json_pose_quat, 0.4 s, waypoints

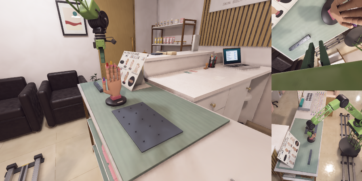R 964 103 237, -1 0 -100, -75 -66 1, 16. Base. Camera 399 -492 362, 79 49 -37, 52 -85 -3
{"arm": {"position": [0.964, 0.103, 0.237], "rotation": [0.003, 0.911, -0.413, -0.003], "gripper": 0.016}, "base": [0.000, 0.000, 0.000]}

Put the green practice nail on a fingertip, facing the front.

{"arm": {"position": [1.003, 0.184, 0.191], "rotation": [-0.001, 0.796, -0.605, -0.002]}}
